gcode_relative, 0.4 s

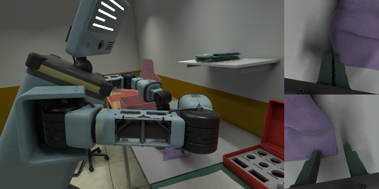R 513 -94 23, -6 2 -100, 99 -10 -6, 44. L 488 100 14, -1 0 -100, -98 -18 1, 2. Base. Camera 149 -725 466, 26 94 -24, 95 -29 -10

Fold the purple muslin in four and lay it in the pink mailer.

T1 G91 G1 X1.5 Y-0.2 Z-0.4 A0.0 B0.3 C0.2 S43.5
T2 G91 G1 X0.0 Y0.0 Z0.0 A0.0 B0.0 C0.0 S5.1
